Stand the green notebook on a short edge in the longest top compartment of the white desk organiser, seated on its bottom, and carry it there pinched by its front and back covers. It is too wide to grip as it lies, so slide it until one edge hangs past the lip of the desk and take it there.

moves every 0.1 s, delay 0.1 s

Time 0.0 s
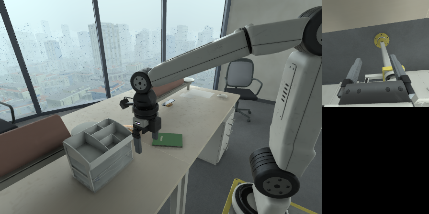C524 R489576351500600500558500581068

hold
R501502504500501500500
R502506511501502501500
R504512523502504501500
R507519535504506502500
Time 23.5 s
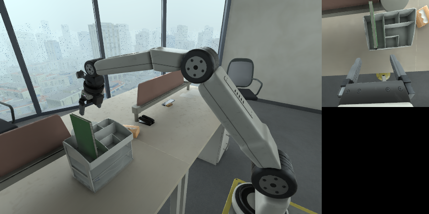C524 R429571401465591524556500583068

done
